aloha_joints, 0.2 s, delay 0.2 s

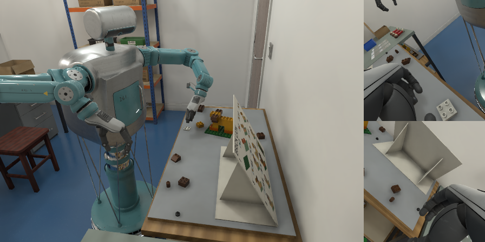R joints 59 111 -45 137 91 -50 21, 373 -370 226, 0 -1 -100, 97 26 0, 43, tips 15 18 125, 21 76 125, 4 76 125. L joints 85 57 -93 112 108 -53 -39, 394 161 70, -17 -1 -99, -8 100 0, 27, tips 16 -18 106, 16 -76 107, 6 -44 75. Torso joints 270. Base. Camera 855 -857 659, -40 79 -47, 90 43 -4
[1.479, 0.998, -1.626, 1.946, 1.888, -0.926, -0.688, 0.28, 0.016, -0.018, 0.106, 0.016, -0.076, 0.107, 0.006, -0.044, 0.075, 1.024, 1.929, -0.788, 2.388, 1.582, -0.867, 0.372, 0.45, 0.015, 0.018, 0.125, 0.021, 0.076, 0.125, 0.004, 0.076, 0.125, 0.270, 0.000, 0.000, 0.000]

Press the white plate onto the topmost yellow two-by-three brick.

[1.462, 0.991, -1.629, 1.937, 1.882, -0.920, -0.708, 0.28, 0.016, -0.018, 0.107, 0.016, -0.076, 0.107, 0.006, -0.044, 0.075, 1.024, 1.929, -0.788, 2.388, 1.582, -0.867, 0.372, 0.45, 0.015, 0.018, 0.125, 0.021, 0.076, 0.125, 0.004, 0.077, 0.125, 0.270, 0.000, 0.000, 0.000]
